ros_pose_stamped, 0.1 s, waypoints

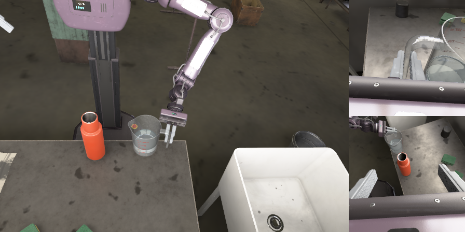R 496 -183 541, 17 71 -68, 97 -24 -1, 110. L 523 308 134, 90 -22 -37, -23 -97 2, 10. Camera 1054 153 944, -62 18 -76, 10 98 15
right_pose: {position: {x: 0.4957, y: -0.1830, z: 0.5411}, orientation: {x: -0.723, y: -0.562, z: -0.313, w: 0.251}}
right_gripper: {position: 0.1100}
left_pose: {position: {x: 0.5227, y: 0.3081, z: 0.1344}, orientation: {x: 0.824, y: -0.090, z: 0.555, w: 0.075}}
left_gripper: {position: 0.0098}

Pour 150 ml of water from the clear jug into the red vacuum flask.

right_pose: {position: {x: 0.4954, y: -0.1830, z: 0.5413}, orientation: {x: -0.723, y: -0.562, z: -0.313, w: 0.251}}
left_pose: {position: {x: 0.5334, y: 0.2946, z: 0.1729}, orientation: {x: 0.824, y: -0.088, z: 0.554, w: 0.078}}
left_gripper: {position: 0.0000}
